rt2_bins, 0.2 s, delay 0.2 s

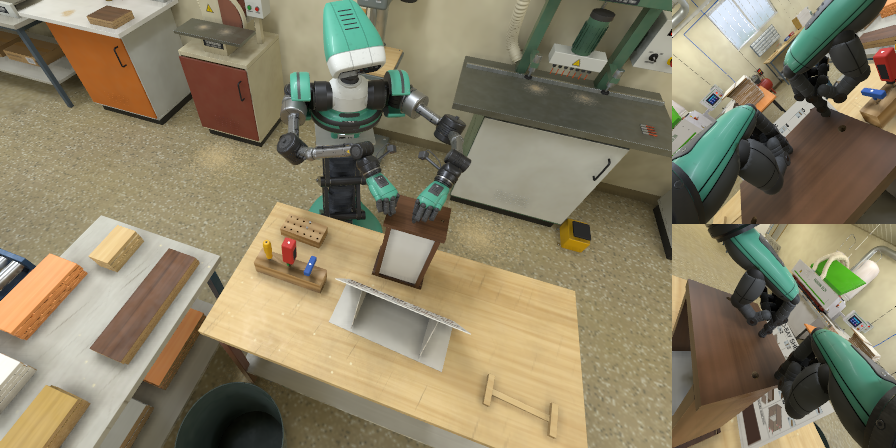R 656 64 352, 30 14 -94, 85 41 33, 0, tips 21 44 80, 18 46 124, 6 44 74, -10 40 66, -22 39 60. L 689 141 353, 24 -24 -94, -67 66 -34, 0, tips 21 -44 80, 17 -48 124, 6 -44 74, -10 -40 66, -22 -39 60. Base. Camera 1329 -201 1209, -60 8 -80, 9 100 3

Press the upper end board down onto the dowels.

0 128 128 128 128 128 128 255 128 128 128 128 129 128 128 128 128 128 128 128 128 128 128 128 128 128 128 128 128 255 128 128 128 128 128 128 128 128 128 128 128 128 128 128 128 128 128 128
